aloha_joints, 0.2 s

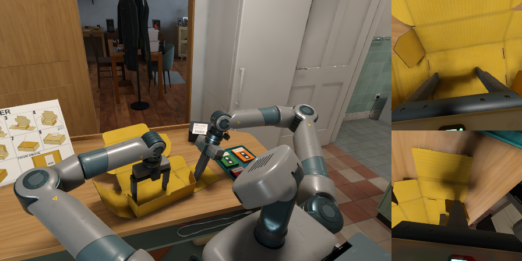R joints 113 44 -99 117 -63 66 -23, 506 -96 950, -2 41 -91, -100 -5 0, 0. L joints 104 30 -89 116 -86 92 -91, 546 92 917, 18 1 -98, 5 -100 0, 116. Torso joints 543. Base. Camera -177 358 1631, 73 -47 -49, -52 -85 5
[1.817, 0.521, -1.554, 2.028, -1.504, 1.598, -1.585, 0.91, 1.976, 0.761, -1.731, 2.049, -1.097, 1.157, -0.395, 0.00, 0.543, 0.000, 0.000, 0.000]

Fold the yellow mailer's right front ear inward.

[1.798, 0.523, -1.567, 2.034, -1.521, 1.585, -1.583, 0.91, 1.983, 0.645, -1.754, 2.013, -1.130, 1.122, -0.325, 0.00, 0.542, 0.000, 0.000, 0.000]
